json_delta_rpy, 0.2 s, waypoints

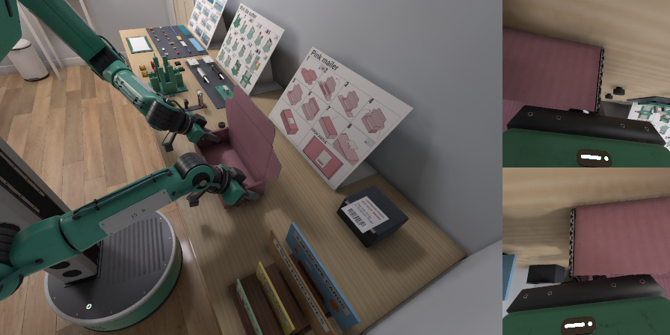R 581 -256 28, 72 3 -70, -14 98 -11, 18. L 536 8 31, 75 10 -66, -13 99 0, 9. Base. Camera 421 -622 569, 26 63 -74, 94 -32 5

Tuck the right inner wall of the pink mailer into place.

{"right": {"position": {"x": 2.1, "y": -1.5, "z": -10.6}, "rotation": {"roll": -1.4, "pitch": -1.4, "yaw": 0.0}}, "left": {"position": {"x": 1.2, "y": 1.1, "z": -10.4}, "rotation": {"roll": 0.2, "pitch": 0.1, "yaw": -0.4}, "grip": 0.00}, "base": {"forward": 0.0, "left": -0.2, "turn_left": 0.0}}
